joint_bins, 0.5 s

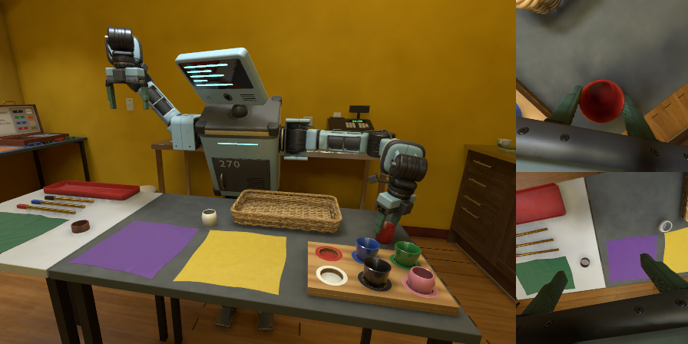R joints 28 137 33 97 142 -104 29, 374 -339 406, 0 0 -100, 0 100 0, 110. L joints 127 77 -99 86 -80 96 -138, 448 529 50, -17 -11 -98, -55 83 0, 59. Torso joints 352. Base. Camera 1232 221 435, -95 -12 -27, -13 99 1

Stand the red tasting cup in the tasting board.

128 128 128 128 128 128 128 255 139 122 139 127 130 151 128 117 128 128 128 128
